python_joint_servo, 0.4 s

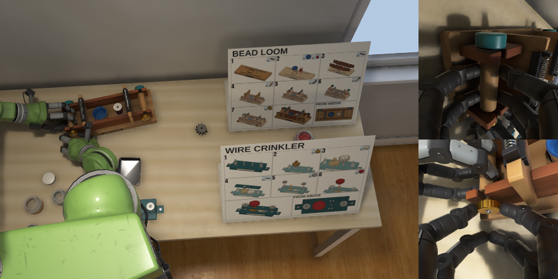R joints -2 -51 64 73 34 -47 115, 503 -123 38, 71 27 -65, -15 -85 -51, 23, tips 18 -18 146, 18 21 146, -18 6 143, -18 -7 143. L joints -16 38 20 18 78 -91 109, 575 -137 46, -13 -74 -65, -11 -64 76, 16, tips 18 17 145, 18 -15 145, -18 -15 145, -18 16 145. Torso joints 734. Base. Camera -194 -292 1469, 34 -15 -93, -40 -91 0
right.servo_j([-0.033, -0.889, 1.113, 1.281, 0.596, -0.822, 2.013])
right.gripper.move(0.023)
right.move_thumb(0.018, -0.018, 0.146)
right.move_index(0.018, 0.021, 0.146)
right.move_middle(-0.018, 0.006, 0.143)
right.move_ring(-0.018, -0.007, 0.143)
left.servo_j([-0.273, 0.657, 0.342, 0.306, 1.356, -1.580, 1.897])
left.gripper.move(0.016)
left.move_thumb(0.018, 0.017, 0.145)
left.move_index(0.018, -0.015, 0.145)
left.move_middle(-0.018, -0.015, 0.145)
left.move_ring(-0.018, 0.016, 0.145)
torso.move(0.734)
base.move(0.000, 0.000, 0.000)

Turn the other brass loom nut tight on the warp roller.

right.servo_j([-0.231, -0.853, 1.144, 1.274, 0.120, -0.978, 2.363])
right.gripper.move(0.029)
right.move_thumb(0.018, -0.022, 0.146)
right.move_index(0.018, 0.024, 0.146)
right.move_middle(-0.018, 0.010, 0.143)
right.move_ring(-0.018, -0.010, 0.143)
left.servo_j([-0.293, 0.623, 0.393, 0.318, 1.285, -1.574, 1.945])
left.gripper.move(0.001)
left.move_thumb(0.018, -0.003, 0.136)
left.move_index(0.018, 0.012, 0.132)
left.move_middle(-0.018, 0.012, 0.132)
left.move_ring(-0.018, -0.015, 0.129)
